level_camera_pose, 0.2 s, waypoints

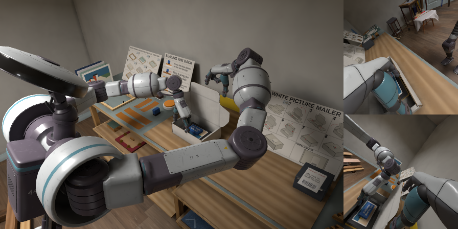R 172 616 1108, -16 97 19, -64 -25 72, 68, tips 21 -2 154, 21 118 155, 8 54 93. L -19 849 1117, -12 98 14, -56 -18 81, 69, tips 21 3 153, 21 -118 154, 8 -54 93. Base. Camera 938, -5 57 82, 100 9 0
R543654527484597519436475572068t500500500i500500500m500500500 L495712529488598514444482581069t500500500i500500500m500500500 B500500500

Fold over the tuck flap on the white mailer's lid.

R544658528484597519436475572068 L495714530489599512444484581054t499493501
